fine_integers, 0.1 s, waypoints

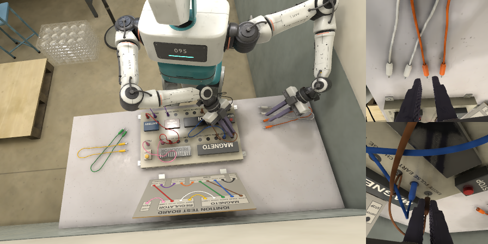R 338 250 68, 39 57 -72, -82 57 0, 10. L 221 434 47, 29 -54 -79, 89 46 0, 21. Base. Camera 666 150 1017, -34 -14 -93, -16 98 -9
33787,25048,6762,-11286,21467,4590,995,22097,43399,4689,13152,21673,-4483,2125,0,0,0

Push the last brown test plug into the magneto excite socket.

33803,25019,6620,-11371,21589,4471,41,22144,43441,4699,13150,21674,-4488,2125,8,11,2
